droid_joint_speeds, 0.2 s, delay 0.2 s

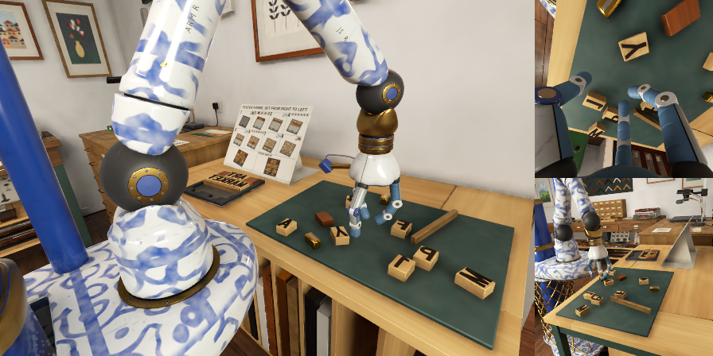R joints 16 20 -11 120 10 38 -34, 420 -163 87, 6 2 -100, 100 0 6, 44, tips 0 -58 146, 13 8 147, -14 8 146. Torso joints 498. Base. Camera -40 -371 372, 62 70 -36, 73 -68 -7

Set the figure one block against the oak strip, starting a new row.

[0.21, 0.24, -0.03, -0.28, 0.00, 0.08, -0.18, 0.70, 0.000, 0.000, 0.000, 0.000, 0.000, 0.000, 0.000, 0.000, 0.000, 0.000, 0.000, 0.000, 0.00]
